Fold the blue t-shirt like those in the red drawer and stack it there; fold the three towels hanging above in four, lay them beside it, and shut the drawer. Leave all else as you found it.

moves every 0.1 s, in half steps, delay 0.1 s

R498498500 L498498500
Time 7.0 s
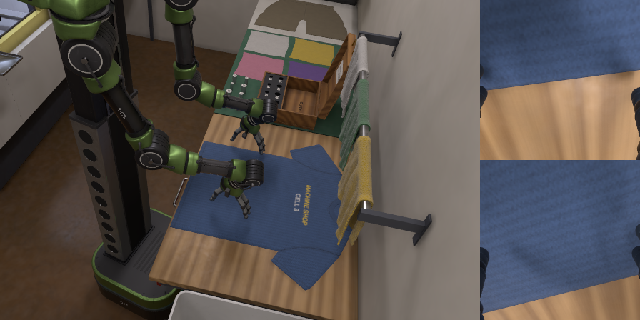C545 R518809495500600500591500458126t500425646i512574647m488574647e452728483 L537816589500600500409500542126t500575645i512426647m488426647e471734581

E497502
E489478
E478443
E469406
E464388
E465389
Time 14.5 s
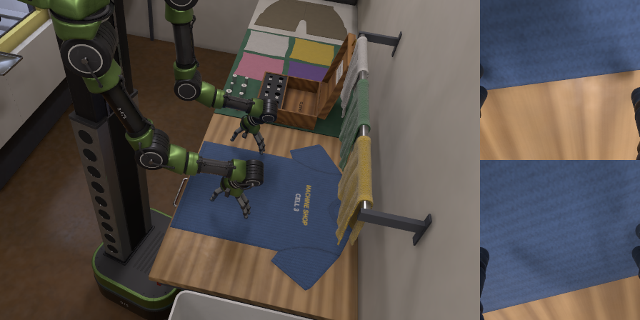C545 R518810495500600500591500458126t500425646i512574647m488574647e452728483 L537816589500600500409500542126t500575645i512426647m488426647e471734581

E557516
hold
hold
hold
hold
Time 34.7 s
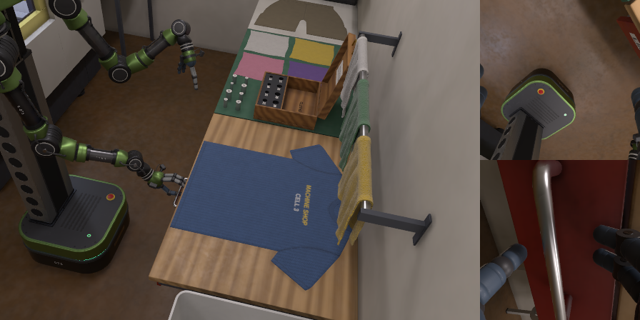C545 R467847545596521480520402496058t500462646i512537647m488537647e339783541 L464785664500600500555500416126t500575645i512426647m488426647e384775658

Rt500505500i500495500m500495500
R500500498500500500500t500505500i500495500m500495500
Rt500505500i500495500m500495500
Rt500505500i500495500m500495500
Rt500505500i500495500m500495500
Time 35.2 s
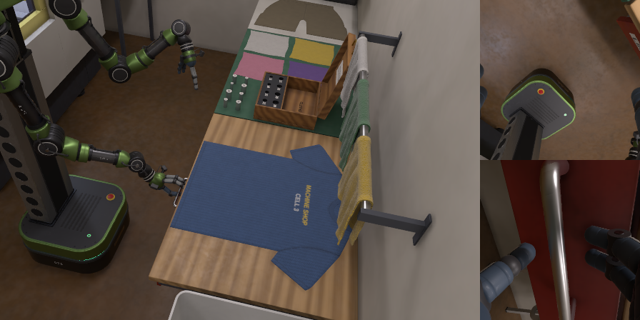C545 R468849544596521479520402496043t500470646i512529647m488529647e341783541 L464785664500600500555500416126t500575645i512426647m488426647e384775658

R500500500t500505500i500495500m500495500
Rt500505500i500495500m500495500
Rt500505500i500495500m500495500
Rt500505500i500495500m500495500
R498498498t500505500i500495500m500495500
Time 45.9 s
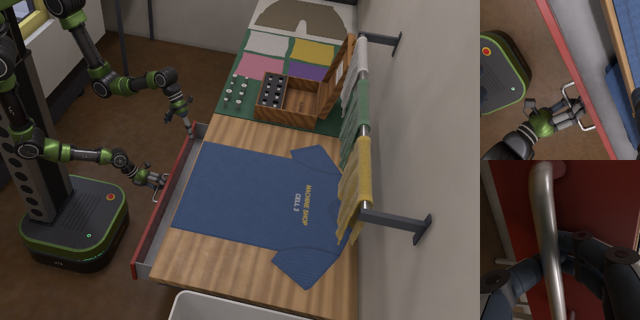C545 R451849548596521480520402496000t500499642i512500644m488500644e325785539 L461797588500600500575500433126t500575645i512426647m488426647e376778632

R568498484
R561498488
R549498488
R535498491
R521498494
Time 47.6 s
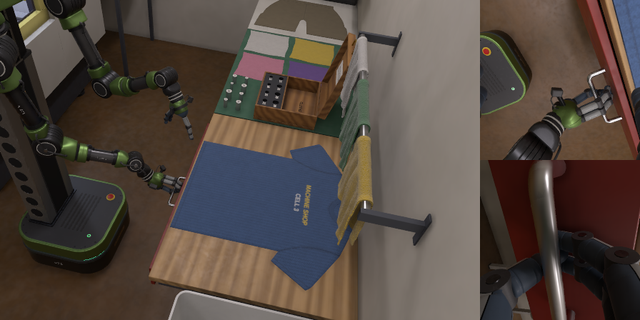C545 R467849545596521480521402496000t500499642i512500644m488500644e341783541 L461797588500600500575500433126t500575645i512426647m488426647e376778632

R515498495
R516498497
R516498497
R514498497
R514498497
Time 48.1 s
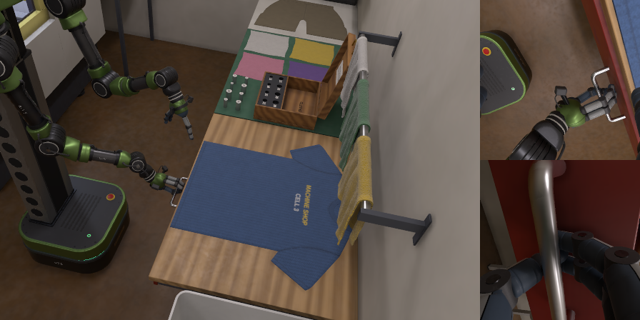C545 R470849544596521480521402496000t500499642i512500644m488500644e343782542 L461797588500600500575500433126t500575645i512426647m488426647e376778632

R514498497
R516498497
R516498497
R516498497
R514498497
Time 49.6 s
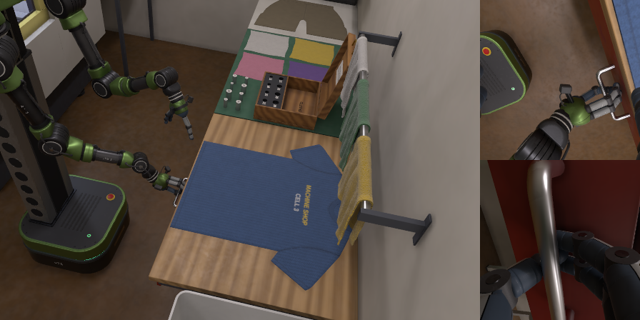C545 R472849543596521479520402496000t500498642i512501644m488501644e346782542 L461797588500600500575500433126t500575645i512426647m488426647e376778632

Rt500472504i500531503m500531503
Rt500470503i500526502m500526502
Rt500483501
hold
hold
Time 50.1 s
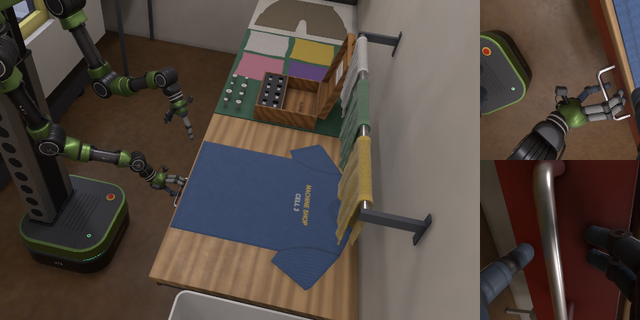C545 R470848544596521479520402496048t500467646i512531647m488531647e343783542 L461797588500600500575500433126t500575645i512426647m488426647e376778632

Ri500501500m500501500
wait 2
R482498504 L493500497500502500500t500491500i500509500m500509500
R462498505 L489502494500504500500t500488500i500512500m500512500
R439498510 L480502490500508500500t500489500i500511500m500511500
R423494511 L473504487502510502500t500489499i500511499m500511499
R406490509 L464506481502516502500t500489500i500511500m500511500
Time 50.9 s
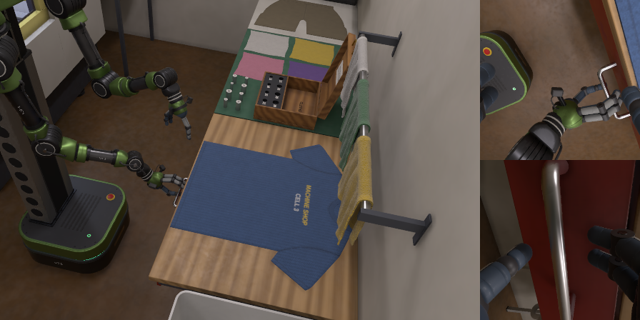C545 R465848545596521479521402496049t500466646i512532646m488532647e338784541 L460798587500600500573500432110t500564646i512437647m488437647e375778632

R401486504498500500500 L457508478502520502500t500489500i500511500m500511500
R416480490489496504500 L457508478502520502500t500488500i500512500m500512500
R442474477477494509500 L460508482502518502500t500489500i500512500m500512500
R465466460468492513500 L464506483500518502500t500489500i500512500m500512500
R475460448462492516500 L466506484500516502500t500488500i500512500m500512500
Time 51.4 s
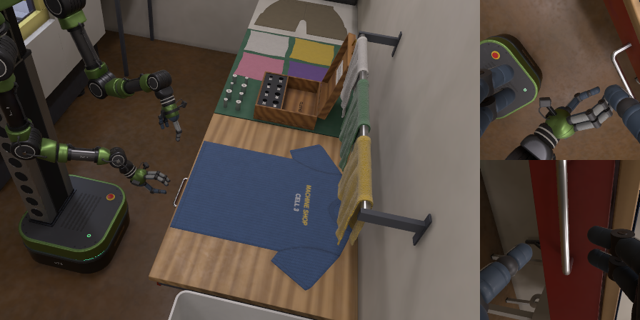C545 R447845544595522480523403502049t500466646i512532646m488532647e320785537 L452799583499600502564502423077t500548646i512454647m488454647e372780632

R478456439460490516500 L467506486500516502500t500499500i500501500m500501500
R477454435461492518500 L462506485502516502500t500492499i500506499m500506499
R478456431463492520500 L456506482502520502500t500497500i500503500m500503500
R478458429466494523500 L447506480502526502500t500495500i500505500m500505500
R479462425467494527500 L438508478500530502500t500494499i500504500m500504500
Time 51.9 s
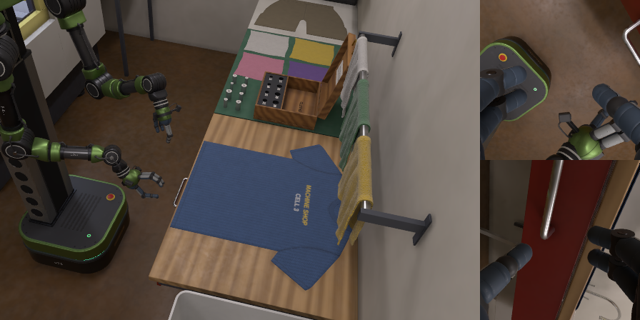C545 R443838534594528480533409527049t500466646i512532646m488532647e313784537 L446801580499600503555503417059t500538645i512463646m488463646e368781632

R478462423467496527500 L430510477501532504500t500485497i500511498m500511498
R478462421467496529500 L424510478503532504500t500496500i500503500m500503500
R475462417469496529500 L422510479502534502500t500503501i500499501m500499501
R475462413472498532500 L423510481500534502500
R474462409476500535500 L425508482500534502500
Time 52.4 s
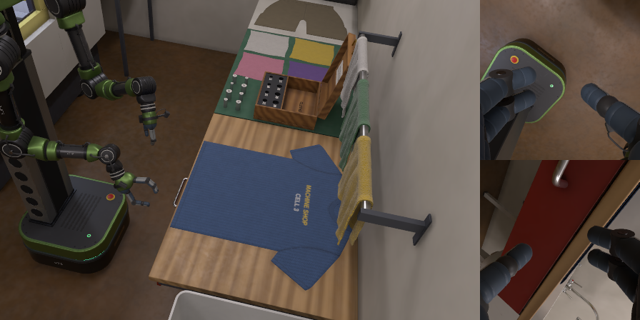C545 R439830518588541476547426548049t500466646i512532646m488532647e312784538 L432803575498600505536505407040t500528644i512471646m488471646e362782634

R471462408479500537500 L425508484500536502500
R471462408479500537500 L426506488500536502500
R468464411481500536500 L423506491500536502500
R469464416485502536500 L421504491500538502500
R470464422489504535500 L417504494498540502500
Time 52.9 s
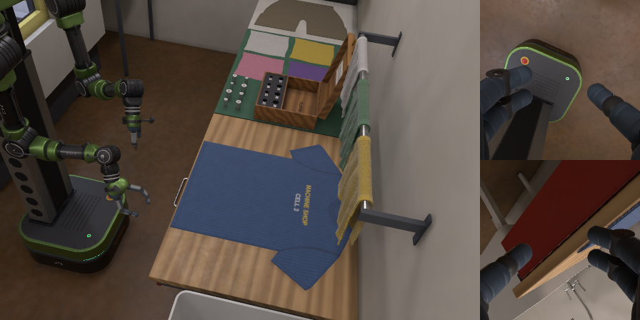C545 R432823496575559469563452561049t500466646i512532646m488532647e316785539 L415805572499600506509506401049t500534645i512468647m488468647e355784637

R471466426493504534500 L415504494498542502500
R470468431495504534500 L414504497498542502500
R469468435496504533500 L412504499498542500500
R468468441498504533500 L411502504498544500500
R469466445498504531500 L412500507496544503500
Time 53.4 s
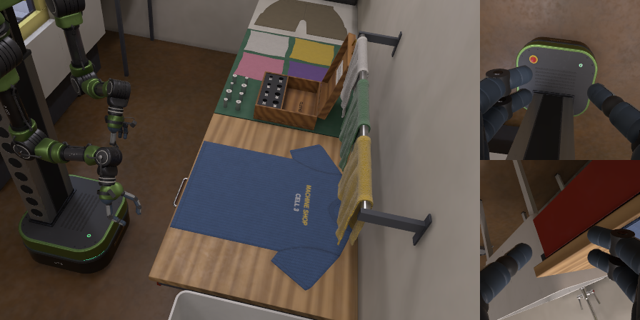C545 R425816481557573464574472561049t500466646i512532646m488532647e325785537 L398806570500600506479506402049t500534645i512467647m488467647e348785642

R467468449502504530500 L415500513496544503500
R466468454506506529500 L419498514496542503500
R463466456508506529500 L420498516496542503500
R461466459510506529500 L422496516495542503500
R460468465509506527500 L426496517494540501500
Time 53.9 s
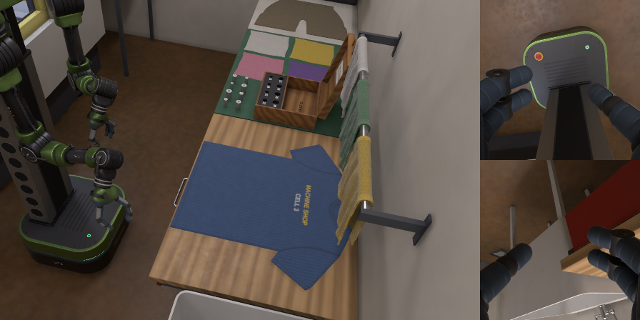C545 R418810470539585464580488559049t500466646i512532646m488532647e334784533 L380806572501600504450503414049t500534645i512467647m488467647e342785649

R464470471509506525500 L432496516494538501500
R469474478506506521500 L444494513496530501500
R475478485505504515500 L455496511498524502500
R484486491502502510500 L473496507
L487498505500508502500
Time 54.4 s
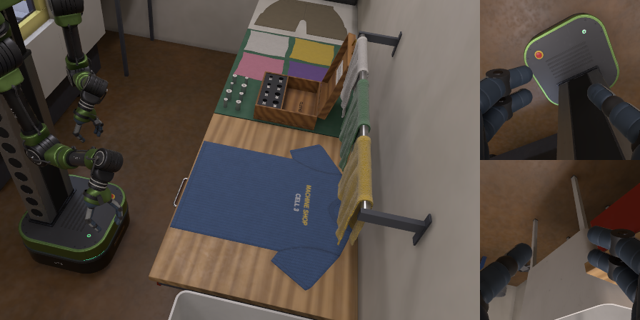C545 R411805464524592468583498555049t500466646i512532646m488532647e341782528 L368805575501600500431501428049t500534645i512467647m488467647e339784655

hold
hold
hold
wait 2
R498498502 L498502502
hold
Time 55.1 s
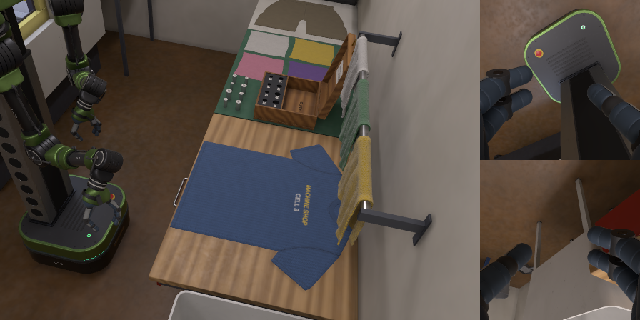C545 R410804463521593469584500555049t500466646i512532646m488532647e342782528 L366805576500600500427500432049t500534645i512467647m488467647e339784656

hold
R498498502
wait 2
B502499502
B506497506
B513495513
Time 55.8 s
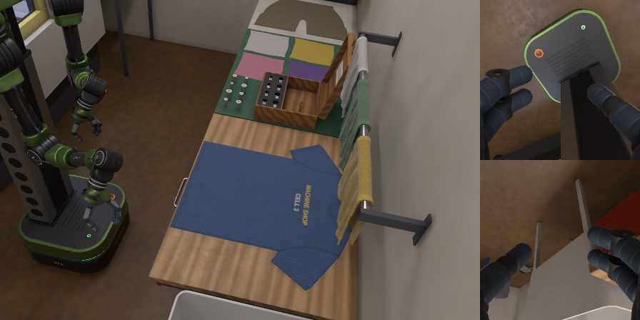C545 R410804463521593469584500555049t500466646i512532646m488532647e342782528 L366805576500600500427500431049t500534645i512467647m488467647e339784656

B521492520
B529490527
B536488534
B541486540
B546483544
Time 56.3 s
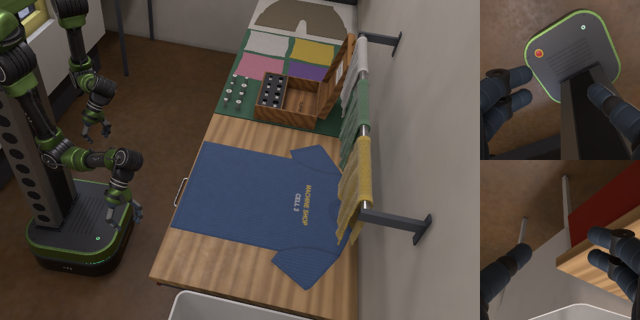C545 R432804465524593471578500562049t500466646i512532646m488532647e359782524 L379805573500600500433500425049t500534645i512467647m488467647e345784651

B551482549
B555481553
B559480557
B562479559
B564479561
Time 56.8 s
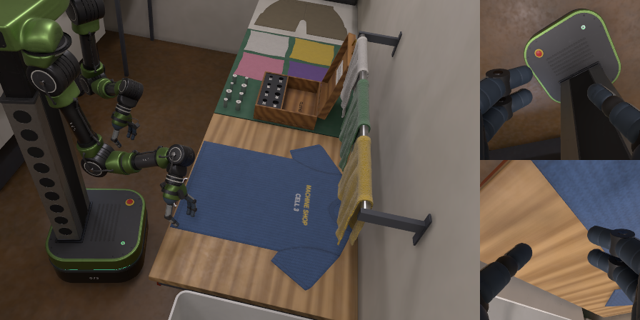C545 R482804476529593476565500576049t500466646i512532646m488532647e399782519 L409805572500600500449500414049t500534645i512467647m488467647e361784642

B565479562
B565479562
B564479561
B562480560
B560480558
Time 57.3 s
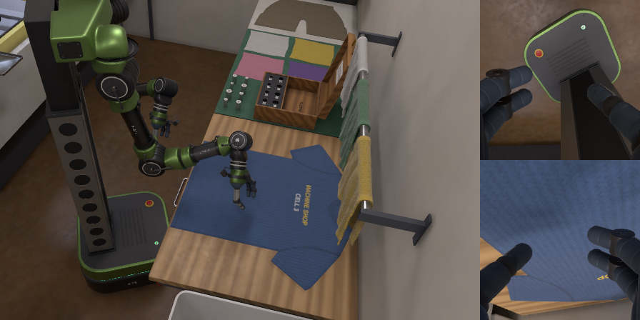C545 R539804502533593483546500589049t500466646i512532646m488532647e448782525 L446805578500600500470500404049t500534645i512467647m488467647e383784635

B557481555
B553482551
B548483546
B542485541
B536487536
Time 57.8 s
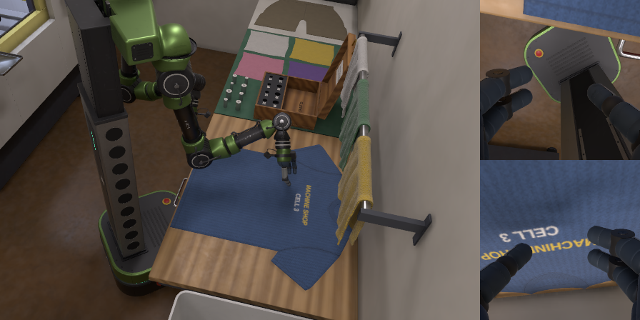C545 R582804535536593490527500596049t500466646i512532646m488532647e488782539 L475805591500600500490500400049t500534645i512467647m488467647e402784634

B530489529
B524491523
B517494516
B510496509
hold
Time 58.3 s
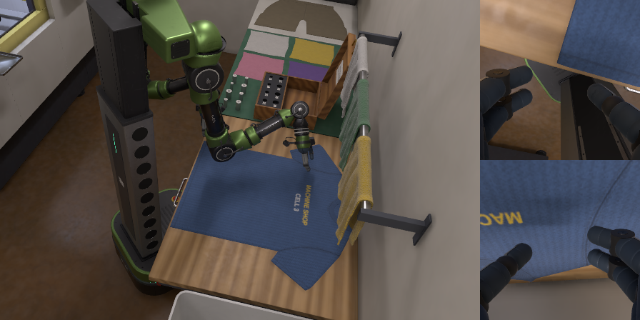C545 R601804556537593494517500599049t500466646i512532646m488532647e507782549 L489805599500600500501500400049t500534645i512467647m488467647e411784634

L496498499
hold
hold
hold
R511500495500500503500 L502500494500502500500
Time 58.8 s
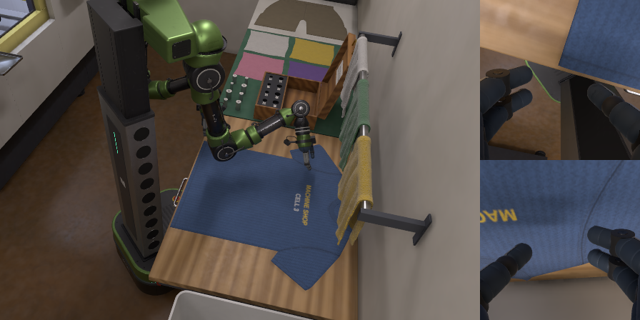C545 R601804556537593494516500599049t500466646i512532646m488532647e508782550 L489805600500600500501500400049t500534645i512467647m488467647e412784634

R523500489 L499500484500504500500
R536500482501502506500 L497500473500506500500
R549502477501502508500 L498502466500508500500
R560504472502504511500 L501504458500510500500
R567508470502504511500 L500506453500512500500
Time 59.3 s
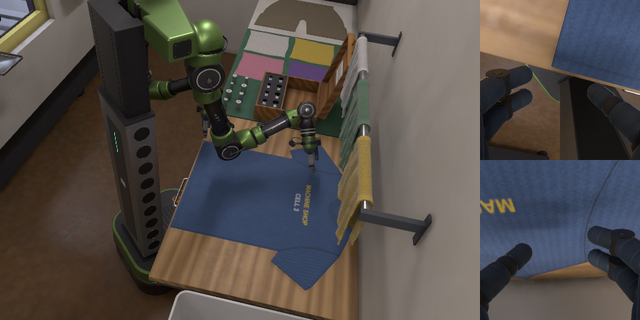C545 R607804554534594494517500599049t500466646i512532646m488532647e513781550 L489805596500600500498500400049t500534645i512467647m488467647e414784634

R571512467503504512500 L499510450498512499500
R571516467503504512500 L498512449498512499500
R571520467503504512500 L496516448498512499500
R570522469502504514500 L496518448500514500500
R568526471502504514500 L495522446500514500500
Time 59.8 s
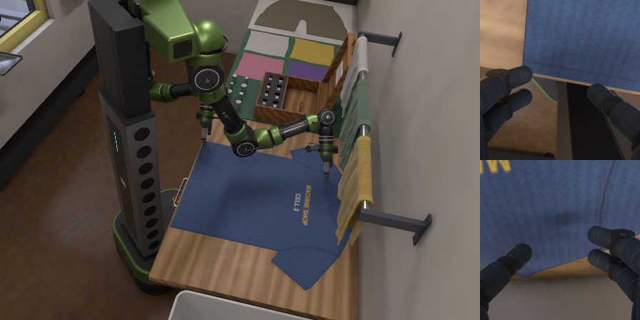C545 R622808547525597495520500598049t500466646i512532646m488532647e529775551 L490808586500600500490500401049t500534645i512467647m488467647e418785634

R567528470502504514500 L493526448500514500500
R560532472502502514500 L494532451498512499500
R551534478504500515500 L493538458498510499500
R539532484502500514500 L493538465
R527526487502500511500 L493534475500504500500
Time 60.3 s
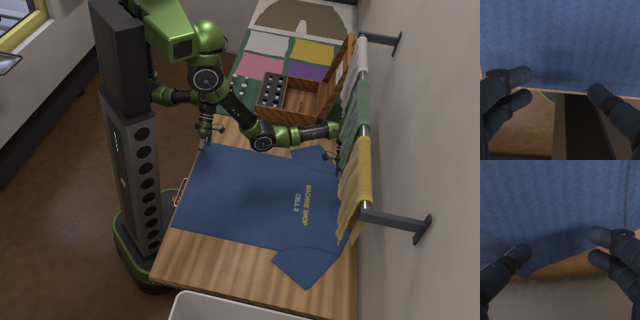C545 R635815541514599497522500598049t500466646i512532646m488532647e546764550 L489814576500600500480500402049t500534645i512467647m488467647e421785633

R515516493 L495522484
R505506496
hold
hold
hold
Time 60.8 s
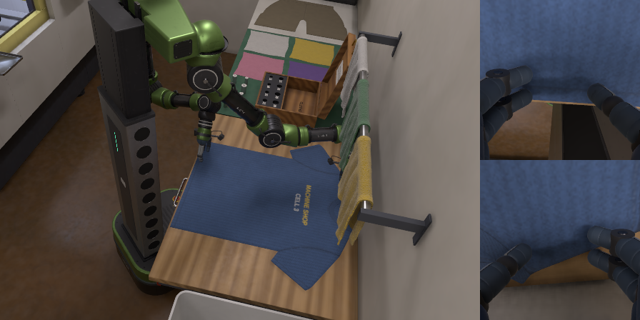C545 R639818540508600498522500598049t500466646i512532646m488532647e552759549 L489818572500600501479500402049t500534645i512467647m488467647e421785633

hold
hold
hold
R496496499
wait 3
R497498500
R497500500 L497502500
R497502500 L497504500
R499504502 L497506500
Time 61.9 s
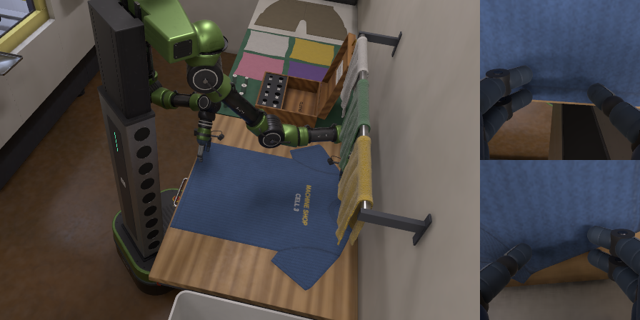C545 R639818540509600498522500598049t500466646i512532646m488532647e552759549 L488818572500600500479500402049t500534645i512467647m488467647e421785633

R499506502 L497506500
R499506502 L497506500
R497504500 L499506502
R497504500 L499506502
R497504500 L497506500
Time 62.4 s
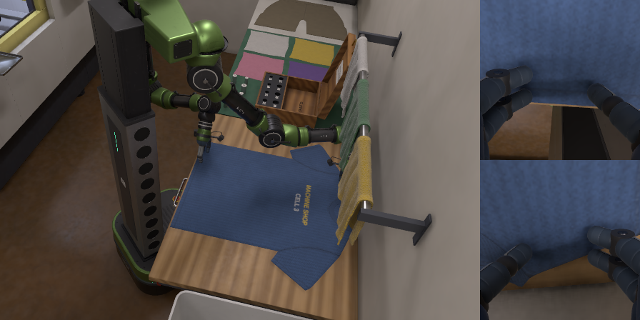C545 R639820540509600498521500598049t500466646i512532646m488532647e552759549 L488820572500600500479500402049t500534645i512467647m488467647e421785633

R497504500 L497506500
R498504499 L497508500
R498504499 L497508500
R497504500i500501500 L497508500
hold
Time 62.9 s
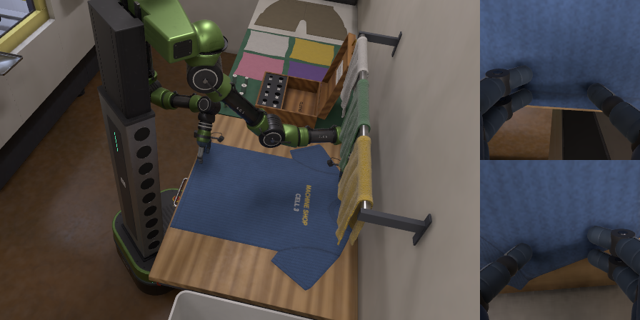C545 R639821540509600498522500598049t500466646i512532646m488532647e553758549 L488821572500600500479500402049t500534645i512467647m488467647e421785633

Ri500501501 Lt500501500i500499500m500499500
R497504500500500500500
L497504500
hold
Ri500502501 Li500499500m500499500
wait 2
Rt500505500i500496501m500495500 Lt500496500i500505500m500505500
Lt500495500
Rt500505500m500495500 L497506500
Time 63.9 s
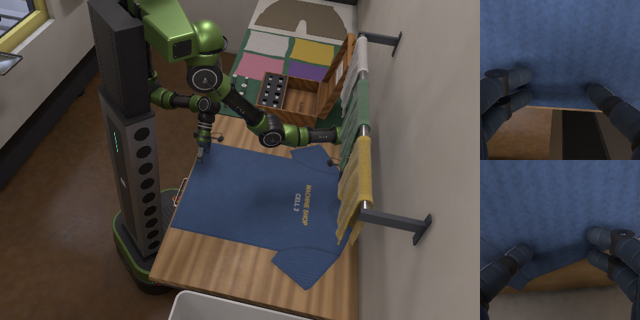C545 R639821540509600498522500598049t500466646i512532646m488532647e553758549 L488821572500600500479500402049t500533645i512467646m488467646e421785633

Rt500506500i500495500m500495500 Lt500495500i500505500m500505500
R497504498t500506500i500495500m500495500 L497504500t500495500i500505500m500505500
Rt500506500i500495500m500495500
Rt500506500i500495500m500495500 Lt500495500i500505500m500505500
Rt500506500i500495500m500495500 Lt500495500i500505500m500505500
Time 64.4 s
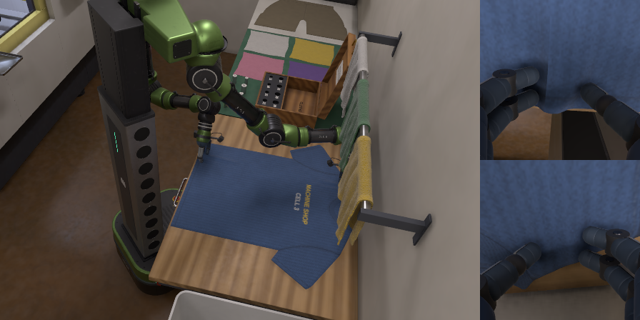C545 R639821540509600498522500598034t500475646i512528646m488524647e553758549 L488821572500600500479500402036t500527645i512474646m488474646e421785633

Rt500506499m500495500 L499506502
Rt500506499i500496500m500495500 Lt500495500i500505500m500504500
Rt500506499i500496500m500495500 Lt500495500m500504500
Rt500505500i500496500m500495500 L497504500i500504500m500504500
R497504500t500504500i500496500m500495500 Lt500496500i500504500m500504500
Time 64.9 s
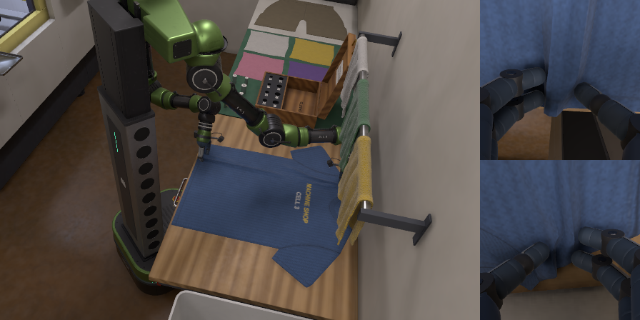C545 R639821540509600498522500598022t500482645i512524646m488517647e553758549 L489821572500600500479500402026t500522645i512479646m488479646e421785633

Rt500504500i500496500m500495500 Lt500496500i500504500m500504500
Rt500505500m500495500 Lt500496500i500504500m500504500
Rt500505500i500496501m500495500 L496506502t500496500i500504500m500504500
Rt500505500i500502501m500495500 Lt500496500i500504500m500504500
Rt500505500m500494500 Lt500496500i500504500m500504500
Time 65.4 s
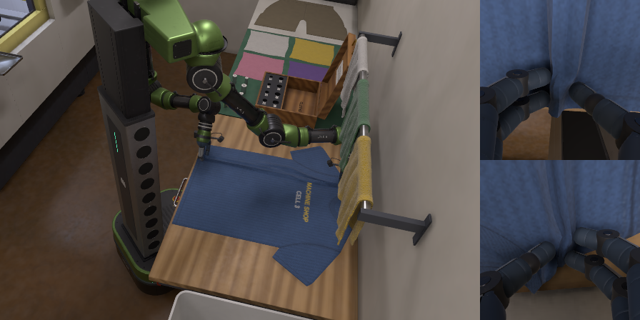C545 R639821540509600498522500598012t500487646i512520646m488511647e553758549 L489821572500600500479500402016t500517645i512483646m488484646e421785633

Rt500505500m500494500 Lt500496500i500504500m500504500
Rt500506500m500494500 L498504503t500496500i500504500m500504500
Rt500504499m500493499 Lt500496500i500504500m500504500
Rt500506497i500497499m500493497 Lt500496500i500504500m500504500
Rt500516492i500488497m500485493 L497506500t500495500i500504500m500504500
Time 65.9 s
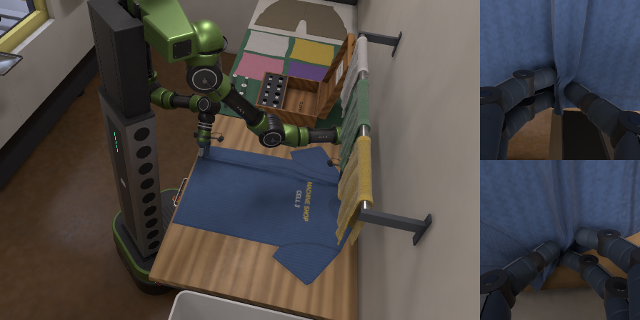C545 R639821540509600498522500598006t500491646i512521646m488507649e553758549 L489821572500600500479500402006t500512645i512489646m488489646e421785633

Rt500524487i500482494m500479489 Lt500495500i500505500m500504500
Rt500525485i500482494m500477488 L497504500t500501500i500505500m500505500
Lt500501500i500505500m500505500
R497504500 Li500506500m500506500
Li500506500m500506500
Li500507499m500507499
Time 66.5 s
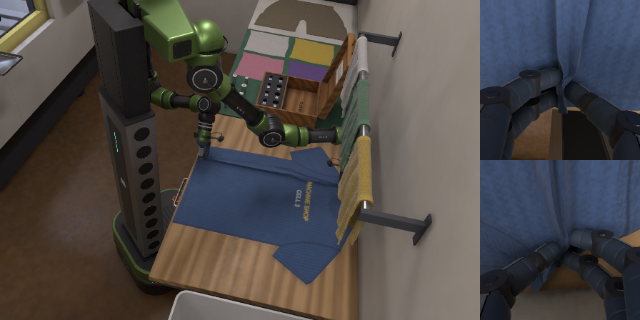C545 R639821540509600498522500598001t500493645i512516645m488507648e553758549 L489821572500600500479500402002t500512646i512493647m488493647e421785633

Lt500493497i500505497m500506497
Lt500483493i500512494m500512494
Lt500474487i500518490m500519490
R497506500 L497504500t500472485i500520489m500521489
Lt500473485
R497504500
hold
L497506500
hold
hold
L496504502
hold
hold
hold
L497506500
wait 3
L497504500
R497506500
hold
R497504500
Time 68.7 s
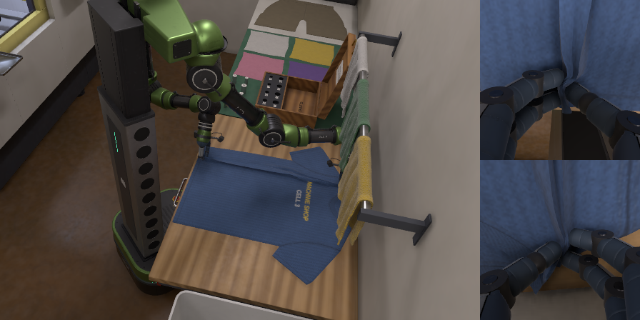C545 R639821540509600498522500598001t500493645i512516645m488507648e553758549 L489821572500600500479500402000t500511646i512495647m488495647e421785633

hold
L496506502
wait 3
R494494501501500496500 L496496502
R491484499500500490500 L492484504501502498500
R484472495497500483500 L487474508501502496500
R475462490497504478500 L481466513501504491500
R462464477497510473500 L477468528505508489500
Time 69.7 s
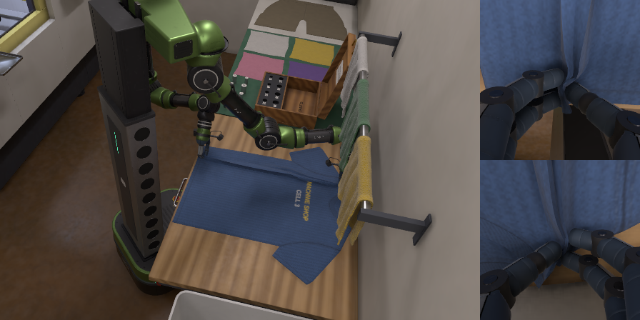C545 R639819539515599497522499598001t500493645i512515645m488507648e549762549 L488818573501600501478501402000t500511646i512495647m488495647e420785634

R454470461501516471500 L477472542512514487500
R448476449506522472500 L482478556515518486500
R445480443508526476500 L486480564519520484500
R445480443511526481500 L492480566522522484500
R448480445515526483500 L494480565523522482500
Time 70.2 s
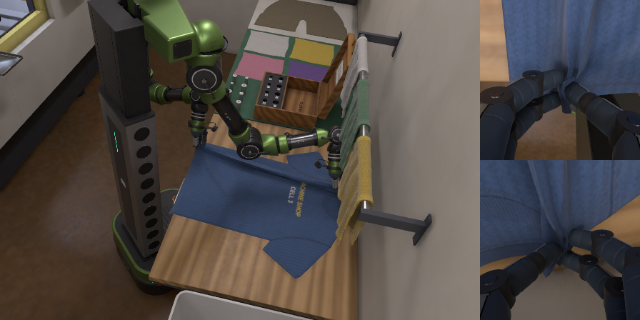C545 R629813530533594496534492594001t500493645i512515645m488507648e533773545 L485813583512599509468512406000t500511646i512495647m488495647e415784637

R455478450517522487500 L499480559526520482500
R460480456518520489500 L502482551526518482500
R466482462519516491500 L504484542529516481500
R469484468519516491500 L504486538529514481500
R472484470519514491500 L506488536530512480500
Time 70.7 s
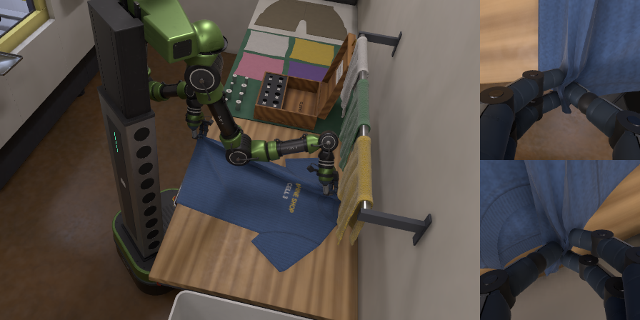C545 R621809521541591502546477586001t500493645i512515645m488507648e524778540 L486809594527593523459533415000t500511645i512495647m488495647e411784640

R473486473520514490500 L508488533530512480500
R473486473520512490500 L509486531530514480500
R474484474518512489500 L510486530529514481500
R474484474518512489500 L510488530529512481500
R474484474519512487500 L510488530529512481500
